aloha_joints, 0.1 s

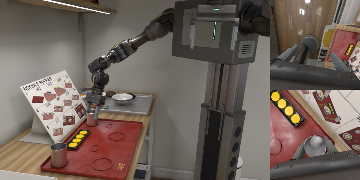R joints 32 53 -51 94 -56 -33 -92, 503 -380 857, 33 9 -94, 27 -96 0, 58. L joints 138 39 -107 139 -70 34 -128, 359 236 1274, 0 0 -100, 66 -75 0, 110. Torso joints 881. Base. Camera 979 697 1324, -56 -79 -26, -82 57 2
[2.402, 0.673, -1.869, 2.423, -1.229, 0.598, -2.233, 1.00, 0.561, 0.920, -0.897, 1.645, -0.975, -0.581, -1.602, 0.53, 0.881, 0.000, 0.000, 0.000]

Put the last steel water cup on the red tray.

[2.403, 0.674, -1.869, 2.423, -1.229, 0.598, -2.233, 1.00, 0.562, 0.920, -0.896, 1.646, -0.978, -0.581, -1.600, 0.65, 0.881, 0.000, 0.000, 0.000]
